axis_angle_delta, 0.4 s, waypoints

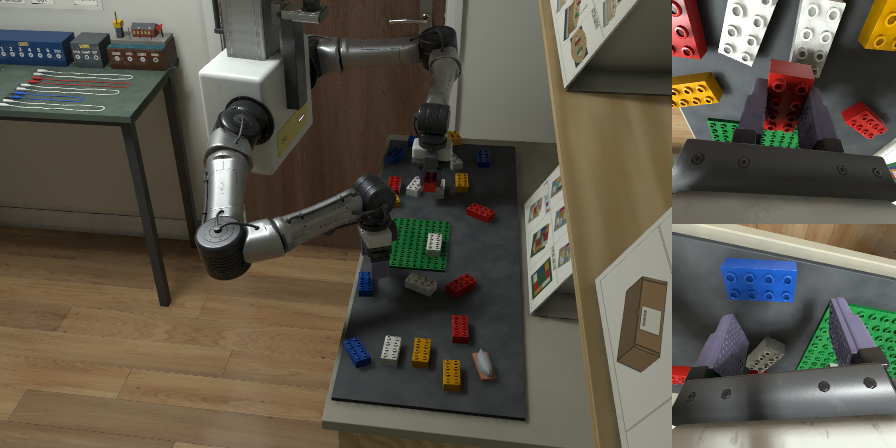R 432 -379 66, 0 0 -100, -52 86 -1, 77. L 471 -23 72, -1 0 -100, 99 15 0, 30. Base. Camera 829 -1657 1119, -29 76 -58, 94 33 -3

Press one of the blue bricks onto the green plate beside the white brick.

right position: -1.9 -3.0 -0.6; rotation: 0.01 0.02 -1.00 13.3
left position: 4.0 -11.3 0.0; rotation: -0.06 -0.38 -0.92 1.6; gripper: 2.1
base: -0.1 0.0 0.0
